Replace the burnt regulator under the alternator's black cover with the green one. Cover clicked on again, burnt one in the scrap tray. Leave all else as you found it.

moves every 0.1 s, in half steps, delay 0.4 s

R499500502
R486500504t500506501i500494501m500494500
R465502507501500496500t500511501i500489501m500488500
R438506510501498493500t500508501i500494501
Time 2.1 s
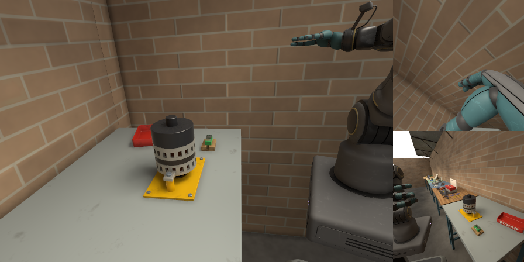C523 R580510440400497504503513599081t513490603i518589604m503590605e593497342

R412508513501498487500t500505500i500496500m500495500
R390510513502498483500t500505501i500497500
R370512512503498479500t501522500i500485501m500494500e486514480
R357514505504498474500t500501500i500501500m500499500e482514481
R351516500505498470500t501515499i500491500m500493500e475514486
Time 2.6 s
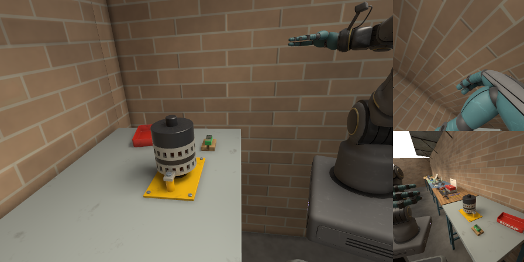C523 R576510440400498504503512599069t513499605i518580606m503580605e593498340

R348516492505496467500t500490499i500505499m500502500e476514485
R349516482505496464500i500504499e476514485
R353518467505496464500t499489499e479518482
R358520450506496463500e488520477
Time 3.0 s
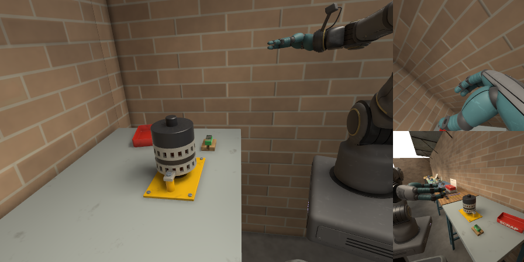C523 R558513442400509502503511599050t513511605i518572606m503575605e592500337

R369520431506496463500e488530465
R383518412506494463500e483544453
R398520395505494464500e475560441
R408522383505494464500e473572437
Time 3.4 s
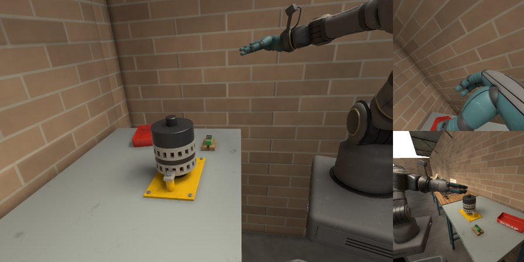C523 R534516439404527500503508600061t513503605i518576605m503577605e589502335

R415530381505496464500e473578439
R416538384503496466500e472576449
R412550394504496469500e470570461
R408558404502496470500e467560474
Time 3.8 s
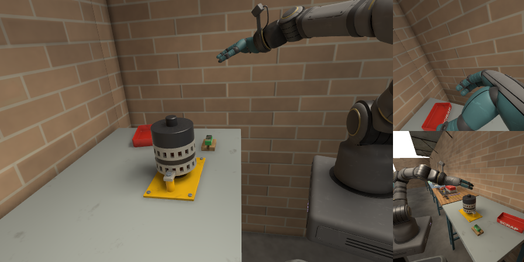C523 R515519426411546499501504600063t513501604i518577605m503577605e586508328

R412562421503496476500e466550484
R421562439501498480500
R435556456502498486500
R448544471501498490500e480514501
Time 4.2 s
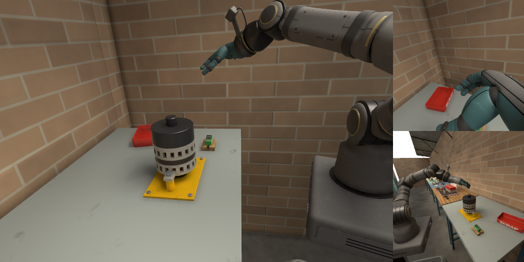C523 R501525408422562499499501600063t513501604i518577605m503577605e581520319

R465530483e489504504
R480516493e495498503
Re499498502
hold
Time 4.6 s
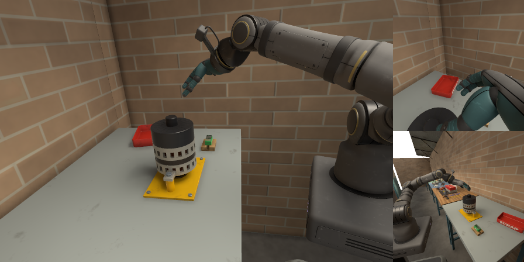C523 R488536396430571499498500600063t513501604i518577605m503577605e576528317

hold
hold
hold
hold
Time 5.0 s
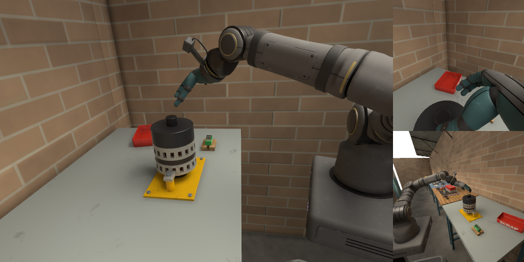C523 R484539393432573498497500600063t513501604i518577605m503577605e575529318

R500498506
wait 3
R500502503t500502500i500499500
R493510502t500506500i500495500m500495500
R487524502t500506500
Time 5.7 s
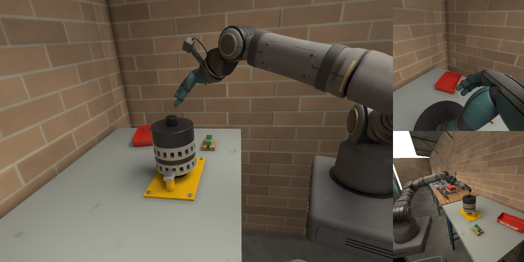C523 R484539394432573498497500600063t513501604i518577605m503577605e575528318

R479538503t500506500i500495500m500495500e492500503
R475550502t500505500i500495500m500495500e495494506
R476554503498500499500t500505500i500495500m500495500e495494506
R480552501t500505500i500495500m500495500
R487542502t500504500i500495500m500495500
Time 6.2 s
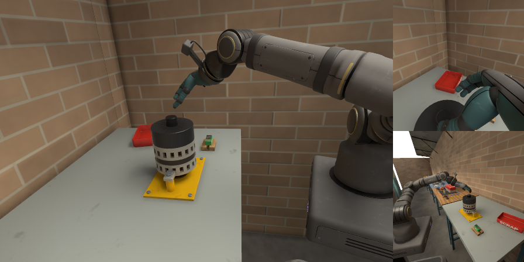C523 R483541394432573498497500600054t513506604i518573605m503573605e574529318

R492530503t500504500i500495500m500495500
R497518503t500504500i500495500m500495500
Rt500504500i500495500m500495500
Rt500504500i500495500m500495500
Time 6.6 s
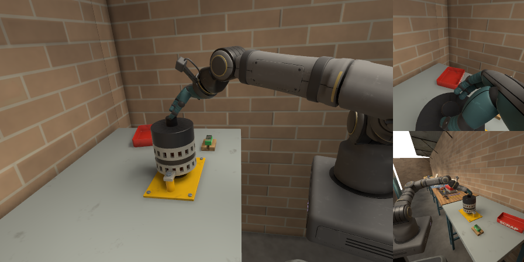C523 R479550394432573498497500600042t513512604i518567605m504567605e573528318

Rt500501500i500495500m500495500
Rt500498500i500495500m500495500
Ri500499500m500495500
Rt500508499i500495499m500497499
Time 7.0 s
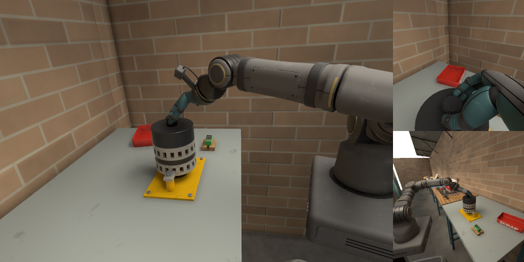C523 R478553394432573498497500600032t513516604i518561605m504561605e573529318

Rt502527492i499484494m500492496
Rt504541482i499474488m500487493
Rt505541480i499473487m501485493
Rt504533487i499478491m501488496
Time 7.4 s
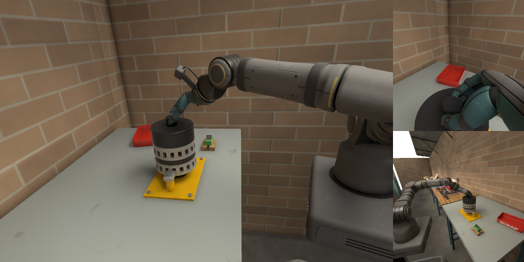C523 R479553394432573498497500600029t513515604i518557606m504557606e573529318

Rt503530488i499480492m501490496
R500494503
R500482503t504535485i501476490m500488495
R500466503i500477490
R503450503
R500430494t507538482i503474488m501486494
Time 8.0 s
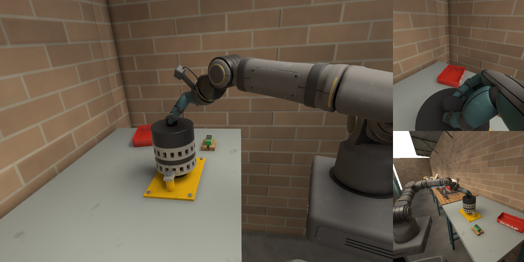C523 R478553394432573498497500600025t513519604i516556605m504556605e573529318

R492428479500498500500t504533487i502478491m501489496
R474432454500496500500t504535485i501477490m502488495
R458450423500492500500t505538482i499474489m502487495
R445472399500488500500t506542478i496473487m501485493e494522492
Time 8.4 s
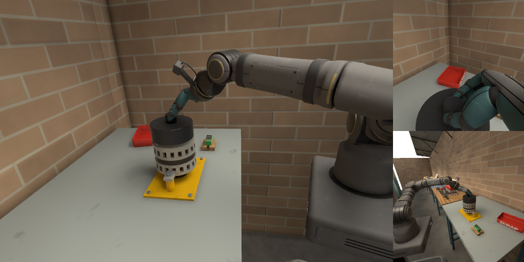C523 R478549394432573498497500600024t512519604i515556605m502556605e572528319

R435488382500484500500
R433498376500482500500
R432504374500480500500e494506500
R435518377500480500500e493506502
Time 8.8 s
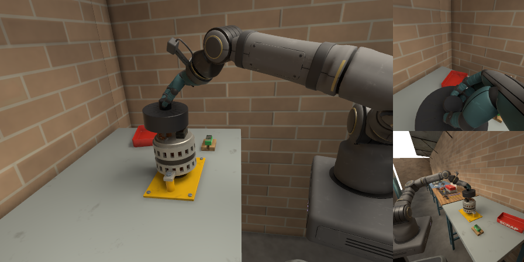C523 R475539388432573497496500600024t512519604i520555605m504556605e572527320

R437538384499478502500e492510501
R445566399499478502500e495512496
R456594419499478502500e501518490
R471618445500480500500e506512490
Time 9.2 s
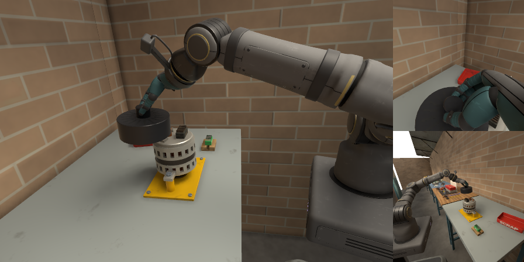C523 R465538368433574491487500599024t512519604i518555605m504556605e571530319

R484634470500482500500e509510489
R492638488500484500500
R497634497500486500500
R500622500500490500500
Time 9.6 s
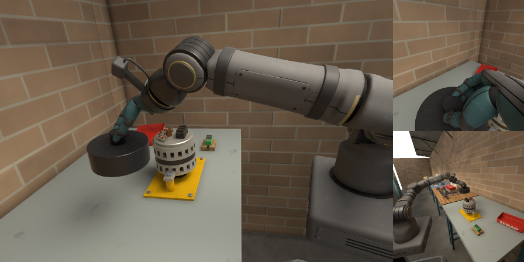C523 R456546351434573484476500597024t512519604i518555605m504556605e570532319

R502604501
R502580504498496499500e492512501
R502558504t508542478i499472486m500485494e492504503
R502536504e492496506
